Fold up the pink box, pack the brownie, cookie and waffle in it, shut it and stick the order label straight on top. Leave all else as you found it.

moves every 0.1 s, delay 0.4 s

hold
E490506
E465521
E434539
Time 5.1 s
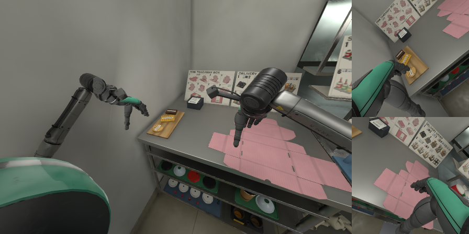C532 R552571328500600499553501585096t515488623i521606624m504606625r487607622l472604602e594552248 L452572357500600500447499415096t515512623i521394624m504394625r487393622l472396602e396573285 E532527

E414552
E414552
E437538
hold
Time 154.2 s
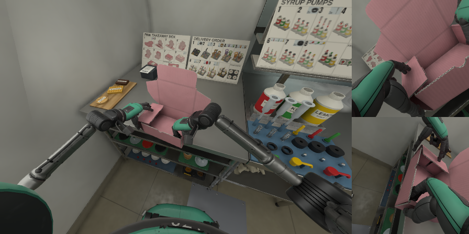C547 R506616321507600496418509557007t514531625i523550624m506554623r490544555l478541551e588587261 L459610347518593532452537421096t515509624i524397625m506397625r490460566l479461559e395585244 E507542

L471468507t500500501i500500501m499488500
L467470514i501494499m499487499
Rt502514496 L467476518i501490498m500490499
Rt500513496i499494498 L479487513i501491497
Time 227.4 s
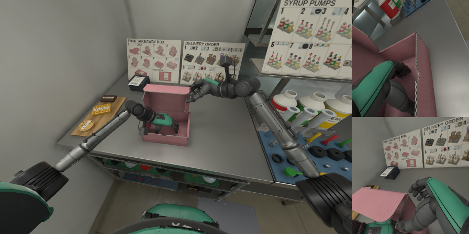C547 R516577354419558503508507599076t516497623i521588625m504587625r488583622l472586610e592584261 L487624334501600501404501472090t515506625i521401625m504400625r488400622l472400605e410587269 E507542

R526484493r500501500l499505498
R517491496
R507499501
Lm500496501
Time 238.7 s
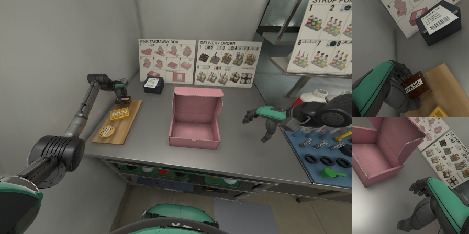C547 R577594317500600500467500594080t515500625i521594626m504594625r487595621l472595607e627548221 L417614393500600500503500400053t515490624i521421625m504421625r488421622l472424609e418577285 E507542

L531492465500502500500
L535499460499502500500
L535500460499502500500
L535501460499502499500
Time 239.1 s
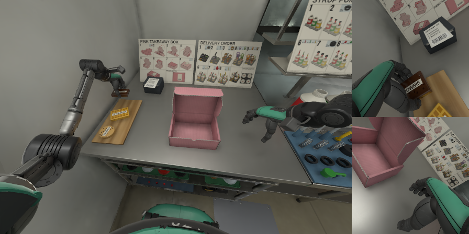C547 R577594317500600500467500594080t515500625i521594626m504594625r487595621l472595607e626548221 L420598388499600500502500400053t515489624i521421625m504421625r487421622l472424609e416575285 E507542

L536501460499502499500
L536500460499502500500
L536500460499502500500
L536501460499502500500t499485498
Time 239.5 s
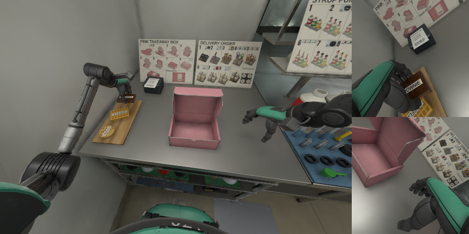C547 R577594317500600500467500594080t515500625i521594626m504594625r487595621l472595607e626548221 L435597372499600501499501400053t515489624i521421625m504421625r487421622l472424609e414585276 E507542

L536501460499502500500
L536500459499502499500
L536500459499502499500
L536501460499502500500
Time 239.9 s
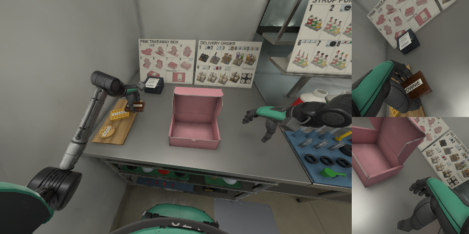C547 R577594317500600500467500594080t515500625i521594626m504594625r487595621l472595607e626548221 L451597355499600501497501400053t515489624i521421625m504421625r487421622l472424609e415591267 E507542

L537501461499502500500
L537500461499502500500
L537500463499502500500
L539500470499502500500
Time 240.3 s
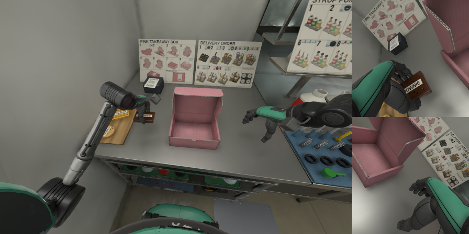C547 R577594317500600500467500594080t515500625i521594626m504594625r487595621l472595607e626548221 L466597337500600501494501400053t515490624i521421625m504421625r487421622l472424609e418596260 E507542

L543500478
L547500489
L550501499e533498520
L548502510e525489530
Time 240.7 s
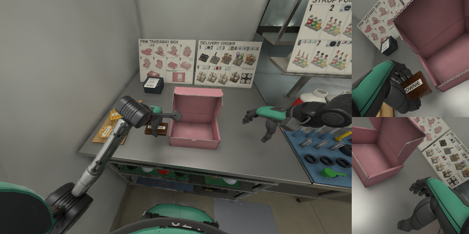C547 R577594317500600500467500594080t515500625i521594626m504594625r487595621l472595607e626548221 L482597321499600500491500400053t515490624i521422625m504421625r487421622l472424609e424599257 E507542

L543504519500501499500e515482537
L536506528500501499500e508477540
L530509533e505475537
L521515530e499478528
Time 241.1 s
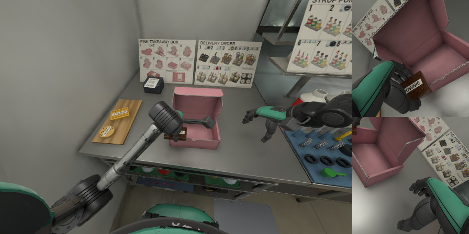C547 R577594317500600500467500594080t515500625i521594626m504594625r487595621l472595607e626548221 L502598318499600500491500400053t515490624i521422625m504421625r487421622l472424609e437600262 E507542

L513522522e497487515
L506528512e496499501
L502532505e495506493
L499531502e494507491
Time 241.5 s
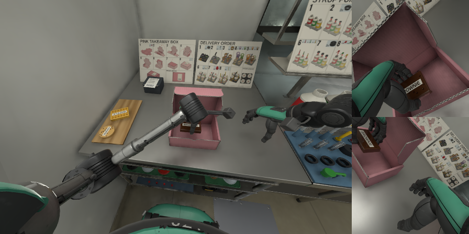C547 R577594317500600500467500594080t515500625i521594626m504594625r487595621l472595607e626548221 L517601330499600500490499401053t515490624i521422625m504421625r487421622l472424609e442591278 E507542

L499527501
L499521500
L499515500
L500508500
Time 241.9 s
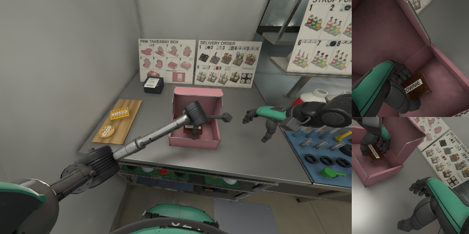C547 R577594317500600500467500594080t515500625i521594626m504594625r487595621l472595607e626548221 L520614334499600499490499401053t515490624i521422625m504421625r487421622l472424609e441588281 E507542

hold
hold
hold
Lt500492500i499504500m500502500r501501500
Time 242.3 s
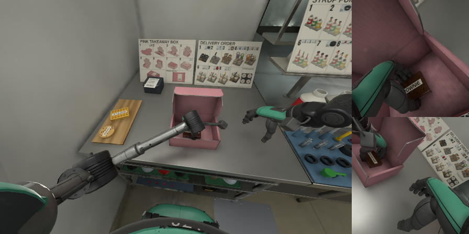C547 R577594317500600500467500594080t515500625i521594626m504594625r487595621l472595607e626548221 L520622334500600500490500401053t515490624i521422625m504421625r487421622l472424609e440591278 E507542

Lt501500500i500500501m500501500r500500501
Lt500501500i500499500m500499500r500499500l500499500
Lt500501500i500499500m500498500r500498500l500498500
Lt500502500i500498500m500497500r500497499l500497500
Lt500503500i500497500m500497500r500497500l500496500
Lt500507500i500491500m500491500r500491500l500488500
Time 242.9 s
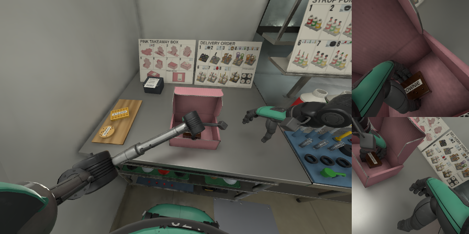C547 R577594317500600500467500594080t515500625i521594626m504594625r487595621l472595607e626548221 L520622334500600500490500401055t515491624i521421626m504421625r488420622l472424609e440591278 E507542

Lt500504500i500490499l501489500
Li500494500
Li500498500l500496499
hold
Ll500498499
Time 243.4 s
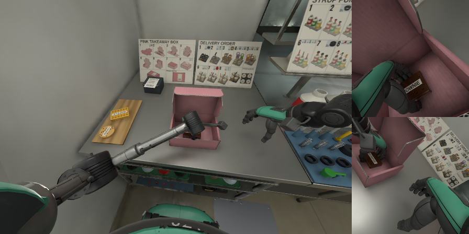C547 R577594317500600500467500594080t515500625i521594626m504594625r487595621l472595607e626548221 L520623334500600500490500401064t515495624i521416626m504415625r488415622l472417610e440591278 E507542

hold
hold
hold
hold
Le503503496
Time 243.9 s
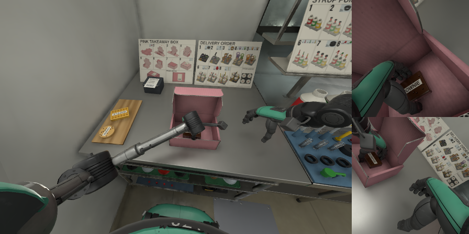C547 R577594317500600500467500594080t515500625i521594626m504594625r487595621l472595607e626548221 L520623334500600500490500401072t515497624i521410625m504410625r488410622l473410609e440591278 E507542

Le509510487
Le514515480
Le516515478
Le513510483
hold
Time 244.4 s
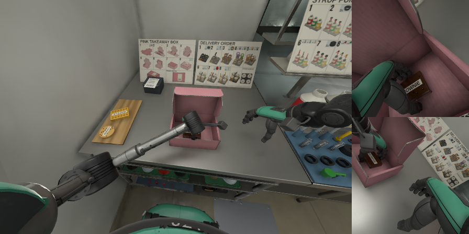C547 R577594317500600500467500594080t515500625i521594626m504594625r487595621l472595607e626548221 L520623334500600500490500401072t515497624i521410625m504410625r488410622l473411609e440591277 E507542

hold
L499498500
L499483500t500505500i500495500m500494500r500494500l499493498e497494512
L500466499t500511500i500489500m500489500r500489500l499491496e498489519
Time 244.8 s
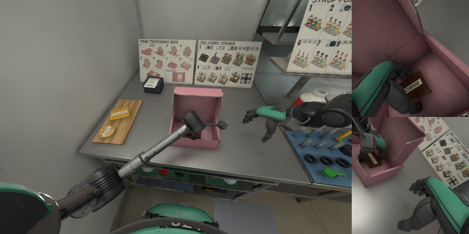C547 R577594317500600500467500594080t515500625i521594626m504594625r487595621l472595607e626548221 L520622334500600499490499401072t515497624i521410625m504410625r488410622l473411609e446597269 E507542

L500459498i500492500m500490500r500489500e500487520
L498460495i500495500m500494500l499493497e497484521
L492467488l499493497e487484520
L485474479l499494497e482490512
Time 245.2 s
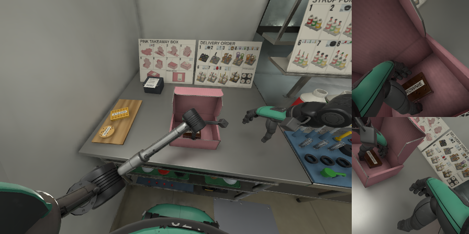C547 R577594317500600500467500594080t515500625i521594626m504594625r487595621l472595607e626548221 L520617334500600500490500401078t515500624i521406626m504406625r488406622l473409608e445596270 E507542

L476483470e477500498
L468489466
L460494472
L454497480
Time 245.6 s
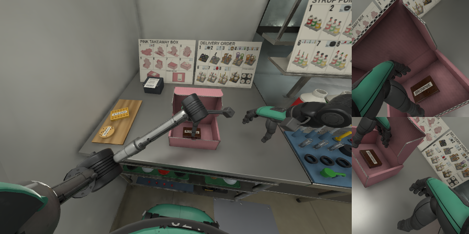C547 R577594317500600500467500594080t515500625i521594626m504594625r487595621l472595607e626548221 L517602331500600500490500400095t515508624i521398626m504398625r488397622l472401605e443590279 E507542

L449498490
L446499498500499500500
L445501503500498501500e450488477
L446501507499498501500
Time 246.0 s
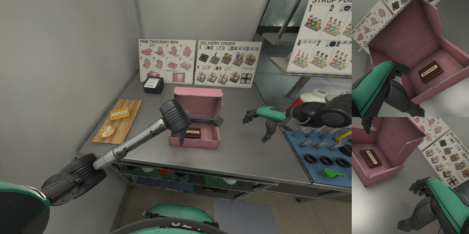C547 R577594317500600500467500594080t515500625i521594626m504594625r487595621l472595607e626548221 L503598319500600500490500401095t515508624i521398626m504398625r488397622l472402605e431591276 E507542

L447501511499498500500
L447502513500497500500
L447502514500497500500
L447501514500497501500e470479470
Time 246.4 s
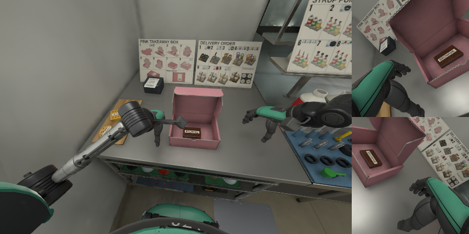C547 R577594317500600500467500594080t515500625i521594626m504594625r487595621l472595607e627548221 L480597318500600500492500400095t515508624i521398626m504398625r488397622l473402605e410589266 E507542

L447501514500497501500e476480471
L499500499500500500500 B500500500
hold
hold
